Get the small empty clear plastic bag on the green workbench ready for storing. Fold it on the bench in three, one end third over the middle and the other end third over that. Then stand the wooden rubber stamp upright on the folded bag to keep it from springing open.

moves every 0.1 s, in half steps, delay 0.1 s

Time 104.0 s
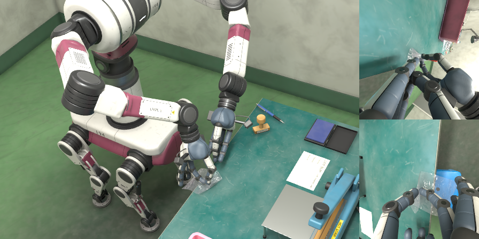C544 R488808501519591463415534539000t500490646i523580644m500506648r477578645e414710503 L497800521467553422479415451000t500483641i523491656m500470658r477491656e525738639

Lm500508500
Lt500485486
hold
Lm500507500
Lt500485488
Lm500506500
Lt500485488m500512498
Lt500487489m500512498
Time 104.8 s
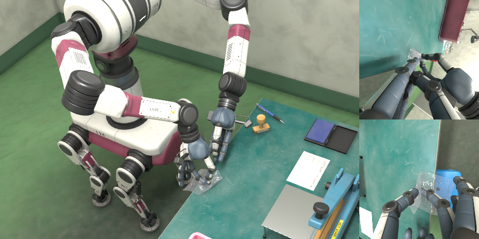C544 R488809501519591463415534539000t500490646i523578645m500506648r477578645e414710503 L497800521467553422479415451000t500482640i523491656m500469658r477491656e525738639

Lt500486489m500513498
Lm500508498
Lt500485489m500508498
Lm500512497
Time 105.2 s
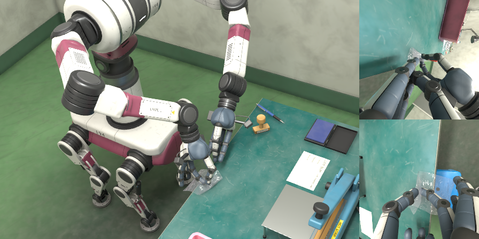C544 R488809501519591463415534539000t500490646i523578645m500506648r477578645e414710503 L497800521467553422479415451000t500482641i523491656m500470658r477491656e525738639

Lt500490492
Lt500491492m500513498
Lt500490491m500512499
Lt500492492m500516498
Lt500490490m500512500
hold
Lm500515499
Lt500492492m500514499
R500498498502500500500 Lt500491492
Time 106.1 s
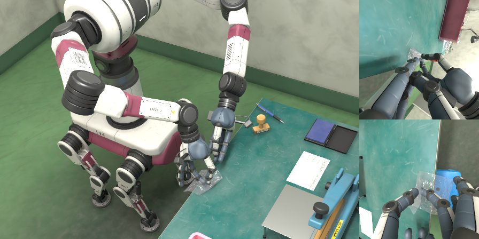C544 R488809501519591463415534539000t500490646i523578645m500506648r477578645e414710503 L497800521467553422479415451000t500478638i523491656m500469657r477491656e525738639

R500496498506500501500 Lt500491492m500512499
R502492496510500503500 Lt500489491
R504490496512498503500 Lt500491492
R504488494514498501500 Lt500490491m500514499
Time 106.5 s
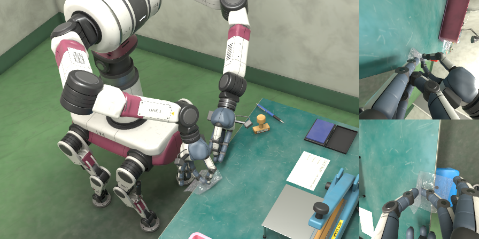C544 R488807500518593467414531541000t500490646i523578645m500506648r477578645e413710503 L497800521467553422479415451000t500478638i523491656m500469657r477491656e525738639

R505488492514498501500m500480490 Lt500491491
R507488491516500501500 Lt500489490m500512500
R509488491520500502500 Lt500490490m500513499
R509488491520500502500 Lt500492492m500512499
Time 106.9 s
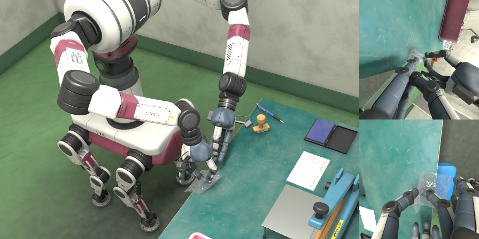C544 R489805499517596478414525543000t500490646i523578645m500506648r477578645e411709502 L497800521467553422479415451000t500478638i523491656m500468657r477491656e525738639

R509488489520500504500 Lt500490491
R511488489520500504500 Lt500491493
R513488489518500502500 Lt500490492m500512498
R511490489512502499500 Lt500491492
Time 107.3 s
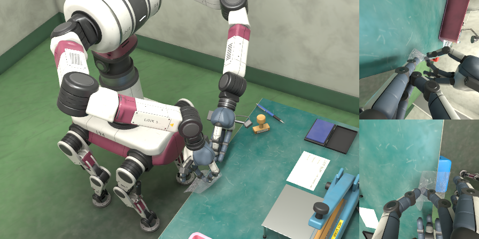C544 R490803498514599493413516546000t500495644i523578645m500510650r477578645e411710502 L497800521467553422479415451000t500479638i523491656m500469657r477491656e525738639

R509490491506502499500m500475488 Lt500489491m500513498
R509494493502500498500 Lt500491492m500512499
R508494495 Lt500490491m500516498
Lm500513500
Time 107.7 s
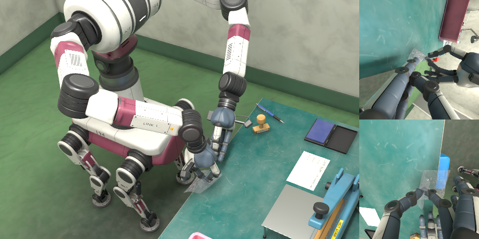C544 R491803497514599498413513547000t500498642i523578645m500512651r477578645e410712502 L497800521467553422479415451000t500477637i523491656m500469656r477491656e525738639

Lm500512500
Rt500503499 Lt500492492m500515499
Lt500490491m500514499
hold
Lt500491492
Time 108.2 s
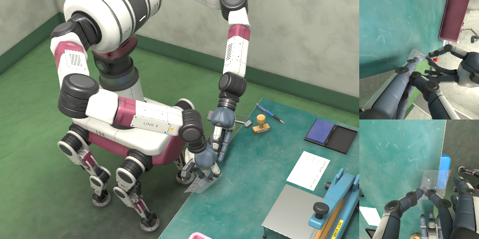C544 R491802497515599498413514547000t500499642i523578645m500511651r477578645e411712502 L497800521467553422479415451000t500478637i523491656m500469657r477491656e525738639

Lt500492493m500513498
Lt500491492
Lt500492493m500514498
R498500500 Lt500490492m500512499
R498502502498500498500 Lt500491493
R494502501496500496500e486506495 Lt500490491m500516498
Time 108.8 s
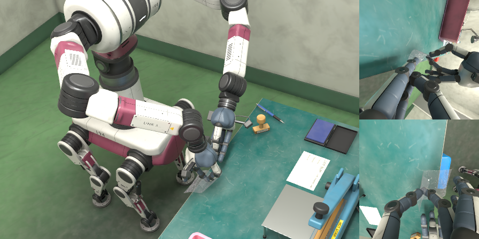C544 R492802496515599498413515547000t500498642i523578645m500511650r477578645e411711502 L497800521467553422479415451000t500477637i523491656m500469656r477491656e525738639

R492504503497500494500 Lt500491492m500513500
R492504505497500494500 Lt500493493
R494504505496500496500 Lm500515499
R496504504498500498500 Lt500490491m500514499
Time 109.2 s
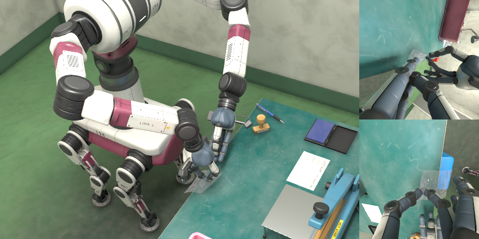C544 R490802497519598495414520547000t500497642i523578645m500510650r477578645e407712501 L497800521467553422479415451000t500478637i523491656m500468657r477491656e525738639

R500500500500500498500 Lt500490492m500513499
Lm500513498
Lt500492493
R500500500 Lt500491493m500514498
Lt500492493m500515498
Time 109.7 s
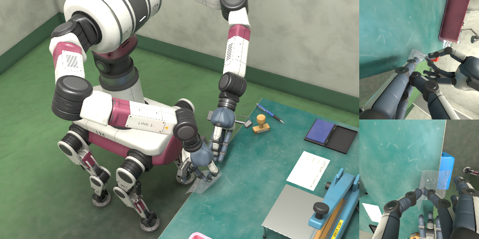C544 R490803497521598495414521547000t500497642i523578645m500510650r477578645e406712501 L497800521467553422479415451000t500477637i523491656m500469656r477491656e525738639

Lt500491492m500512499
Lt500493493m500513499
Lm500513500
Lt500491491m500516499
Lm500513499
Lt500492493m500514498
Lm500513499
Lt500491493m500515498
Lm500515498
Lt500492494m500513498
Lt500491492m500513499
Lm500513499
Lt500493494m500513500
Lt500493493m500517498
Lt500492493m500514499
Lt500493494m500516498
Lm500516497
Lt500491493m500513498
Lt500491492m500513499
Lt500493494m500512499
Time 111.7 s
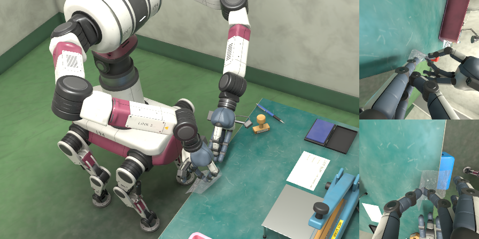C544 R490803497521598495414521547000t500497642i523578645m500510650r477578645e406712501 L497800521467553422479415451000t500476636i523491656m500467657r477491656e525738639

Lt500493493m500513500
Lt500492493
Lm500514499
Lt500493494m500516498
Lt500492493m500514498
Lt500492494
Lt500490491m500514498
Lt500493495m500513498
Lt500493495
Lt500493494
Lt500494494m500514499
Lt500494494
Lm500514500
Lt500493494
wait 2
Lt500494494m500515498
Lt500493494m500517497
Lm500514498
Lt500493494m500513499
hold
Lt500494494
hold
Lt500493493
Lt500493494
hold
R500498500 Lt500492494
R502498498502500502500
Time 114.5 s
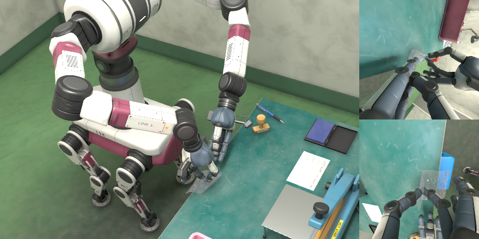C544 R490803497521598495414521547000t500497642i523578645m500510650r477578645e406712501 L497800521467553422479415451000t500476636i523491656m500468656r477491656e525738639

R504496496504500504500 Lt500494495
R506494497506500504500 Lt500494495m500514498
R506494497504500504500 Lt500493494
R506492497502500502500 Lt500494496
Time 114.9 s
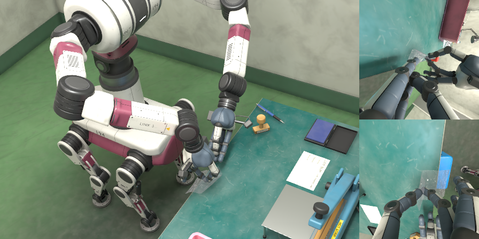C544 R490803497518598497414517548000t500498642i523578645m500511650r477578645e408712501 L497800521467553422479415451000t500475636i523491656m500468656r477491656e525738639

Lt500493494
Lt500495495m500514499
hold
hold
R504494498498500498500t500503499m500476488 Lm500514500
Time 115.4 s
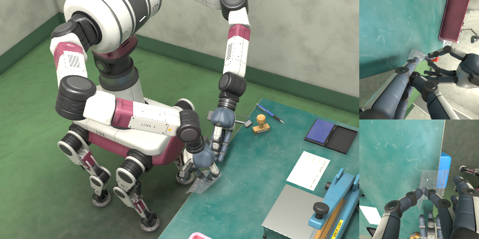C544 R491803497516599498414515548000t500498642i523578645m500511651r477578645e409712501 L497800521467553422479415451000t500475636i523491656m500468656r477491656e525738639

R502496498496500496500t500501500m500478490 Lt500494494
R500498500495500492500m500480491
R498500502493500489500t500500501i500501499m500481491r500501499 Lt500494494m500517498
R496502502495500492500i500503499m500482492r500503498 Lt500492493
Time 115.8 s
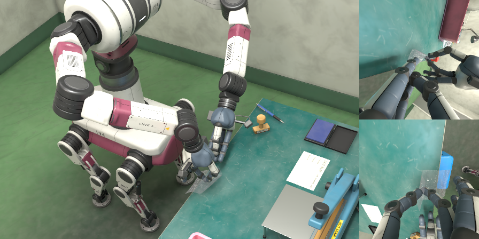C544 R490803497520598495414520547000t500498643i523578645m500511651r477578645e407712501 L497800521467553422479415451000t500476636i523491656m500468657r477491656e525738639

R496502502496500496500t500500501i500505498r500505497 Lt500490491m500514498
R498504502i500506497m500483493r500506497 Lt500492493m500516497
Ri500505497r500506497 Lt500491493m500513498
R498504502500500500500i500505497m500484493r500505498 Lt500492494
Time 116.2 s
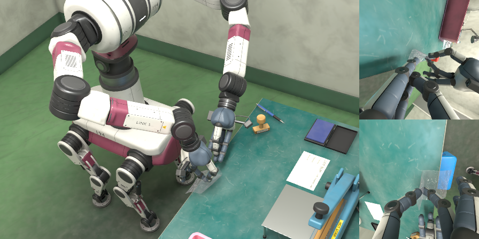C544 R490803497523597493415524547000t500497643i523583643m500511651r477583642e405711500 L497800521467553422479415451000t500476636i523491656m500469656r477491656e525738639

Ri500504498r500504498 Lt500490492m500513499
Ri500504498r500503498 Lt500494495
Rt500501500 Lt500494494
Rr500502499 Lt500494494
Rt500501500i500501499 Lt500494495
Lt500494495
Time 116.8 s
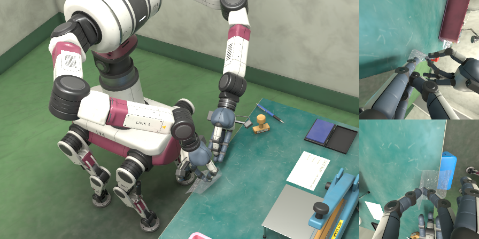C544 R490803497524597493415524547000t500496643i523589639m500510651r477590639e405711500 L497800521467553422479415451000t500475636i523491656m500467656r477491656e525738639

Ri500501499 Lt500493494
Rr500501499 Lt500491492
Lt500494495
Rt500501500i500501500
Lt500493494m500514498
Lt500491492
Lt500493494
Lt500493494m500514499
Lt500495496
Lt500493494m500514500
Lt500494494
Lt500494494
L498500498m500516499
L495502494m500515498
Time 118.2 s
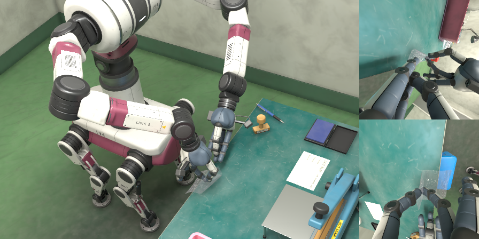C544 R490803497524597493415524547000t500496643i523591638m500510650r477591638e405711500 L497800521467553422479415451000t500475636i523491656m500467656r477491656e525738639

L487504485t500493494
L482506476t500492494m500514498
Rt500501500 L480506474t500494496
R500502500t500501500 L480508474t500494495
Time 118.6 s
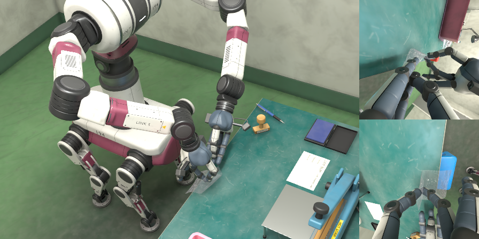C544 R490803497524597493415524547000t500495644i523591638m500510650r477591638e405711500 L494801518467553422479415451000t500475636i523491656m500468656r477491656e523739636

Rm500486494 L484510479t500493494m500514499
L486512481t500495495
L491514487t500495495m500514500
L495514492
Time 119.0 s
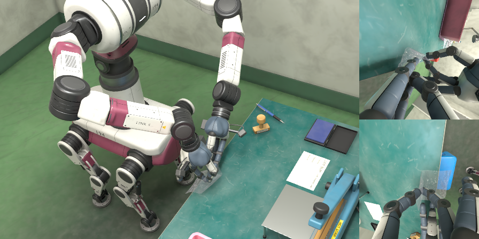C544 R490803497523597493415524547000t500495644i523591638m500509650r477591638e405712500 L491803513467553422479415451000t500475636i523491656m500467656r477491656e518741631

L498512496m500514499
L498508498
Lt500492493m500514498
Lt500491494m500516498
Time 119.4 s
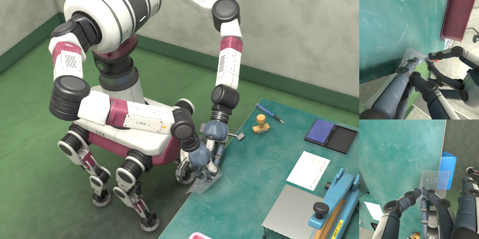C544 R490803497523597493415524547000t500495644i523591638m500509650r477591638e405712500 L490805512467553422479415451000t500476637i523491656m500468656r477491656e517743630

Lt500490494m500517499
Lt500490494
L500502500t500488492m500524497
Rt500500499i500502498m500489495r500502499 Lt500490494m500524498
R502502498t500494500i500507495m500498496r500507496 L500506500m500529497
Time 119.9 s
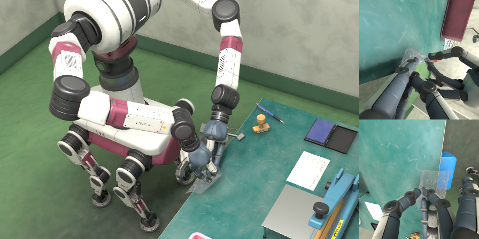C544 R490803497523597493415524547000t500494644i523591638m500509650r477591638e405712500 L490805512467553422479415451000t500475638i523491656m500467657r477491656e517743630

R502504498t500489501i500511492m500506497r500510493 Lt500490493m500530497
R504504498500502500500t500488501i500509492m500508497r500509493 Lm500532496
R504506496500504498500m500508498 Lt500483488m500534495
R502510496500504496500t500496500i500503497m500504499 Lt500484489m500536494
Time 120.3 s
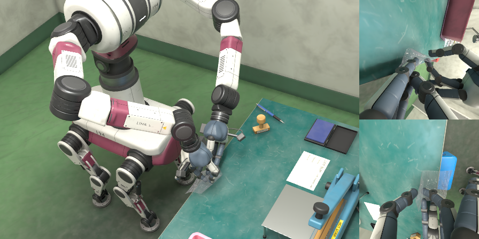C544 R490803497523597493415524547009t500486645i523600631m500513647r477600632e405712500 L490805512467553422479415451000t500477640i523491656m500468658r477491656e517743630

R502510496501504494500m500502500 Lm500538494
R504510496501504494500m500500501 Lm500541493
R504510496502504496500 Lt500484488m500545491
R504508498500504498500 Lt500483488m500546490
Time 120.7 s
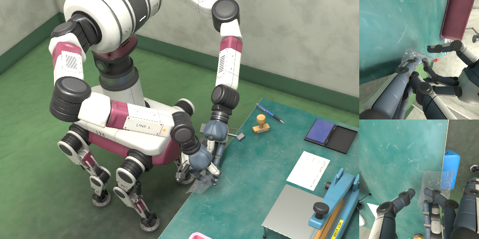C544 R491805497527596492418527550017t500482645i523600632m500517646r477602629e405713500 L490805511467553422479415452000t500479643i523491656m500468658r477491656e517744630

R502504500500504498500i500504496 Lt500483488m500544491
R500500500 Lt500482487m500546490
Lt500484489m500547489
Lt500482488m500549488
